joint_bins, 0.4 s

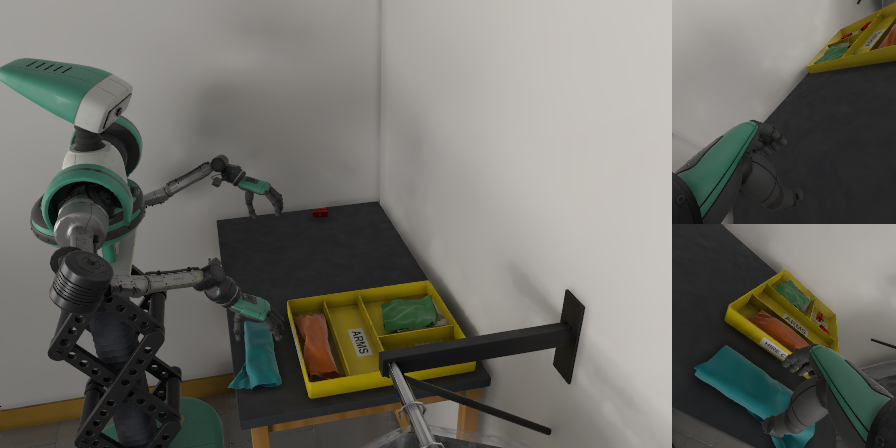R joints 33 90 -63 131 31 -45 68, 374 -303 76, -1 1 -100, 100 0 -1, 80, tips 15 -1 125, 21 94 126, 4 94 126, -13 95 122, -28 96 107. L joints -3 26 11 120 45 -67 -17, 461 272 122, 22 -9 -97, -90 37 -23, 66, tips 15 -6 124, 21 -88 125, 4 -88 125, -12 -88 122, -27 -90 109. Torso joints 346. Base. Camera 326 -1619 1069, 17 87 -47, 98 -20 -3

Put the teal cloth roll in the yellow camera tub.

126 127 126 126 124 130 130 212 128 128 128 128 128 128 128 128 128 128 128 128 128 128 128 128 128 128 128 128 128 128 177 128 128 128 128 128 128 128 128 128 128 128 128 128 128 128 128 128 128 128
